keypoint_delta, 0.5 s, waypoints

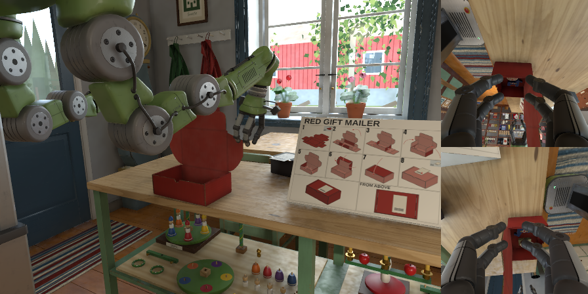R 79 198 1034, -21 97 12, -59 -2 -81, 25, tips 18 -21 146, 18 20 146, -18 20 146, -18 -20 146. L -301 230 1242, 47 82 -34, 55 2 83, 37, tips 18 26 147, 18 -27 146, -18 -27 146, -18 27 147. Base. Camera 403, -1 21 98, 100 3 0

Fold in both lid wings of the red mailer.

R480512541504499505499500497t500498501i500502501m500503501r500498501 L519497541528457455541458482t500491498i500511498m500511498r500488498 B500500500
